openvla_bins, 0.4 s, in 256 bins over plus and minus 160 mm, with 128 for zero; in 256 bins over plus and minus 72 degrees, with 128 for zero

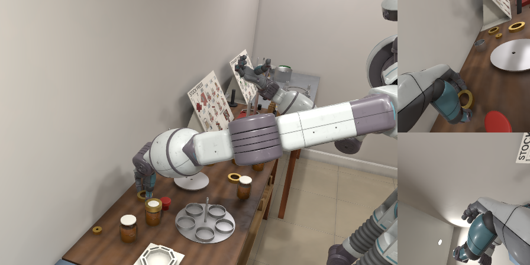R 240 -300 1588, 10 -32 -94, -99 -2 -10, 81, tips 21 7 153, 33 108 154, 9 108 155. L -203 231 1426, -7 90 43, 39 43 -82, 52, tips 21 -22 153, 34 -94 155, 9 -94 155. Base. Camera 862, 7 -90 -43

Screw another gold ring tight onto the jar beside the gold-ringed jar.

128 128 128 128 128 128 174 128 128 128 128 128 128 128 128 128 128 125 126 128 128 128 75 130 110 124 127 134 126 127 134 126 128 128 128
